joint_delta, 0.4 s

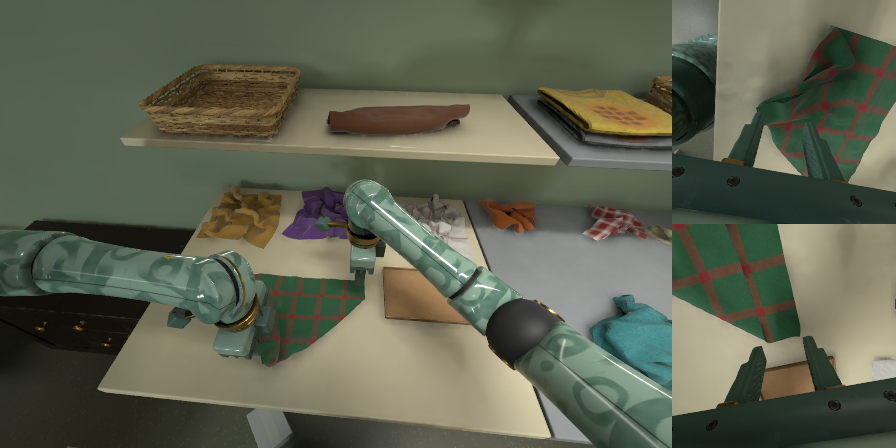R joints 53 2 -54 77 88 -132 11, 482 -11 899, 0 0 -100, 100 2 0, 42. L joints 75 49 -100 135 88 -98 30, 312 173 908, 8 -1 -100, 100 1 8, 42. Torso joints 372. Base. Head 6 46. Camera 135 8 1410, 69 7 -72, 10 -99 0

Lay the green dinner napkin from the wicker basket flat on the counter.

R494500499492481518482500 L564540543439623500381500
